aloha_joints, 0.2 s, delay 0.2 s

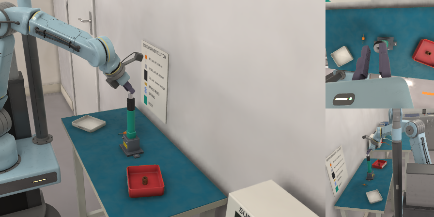R joints -46 13 7 98 20 58 96, 306 463 249, -14 59 -79, 98 22 -1, 19. Torso joints 320. Base. Camera 1323 72 669, -81 42 -41, 44 90 3
[-0.808, 0.225, 0.120, 1.705, 0.353, 1.019, 1.675, 0.26, 0.320, 0.000, 0.000, 0.000]

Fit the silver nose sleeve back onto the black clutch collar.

[-0.811, 0.215, 0.122, 1.721, 0.358, 1.008, 1.678, 0.00, 0.320, 0.000, 0.000, 0.000]
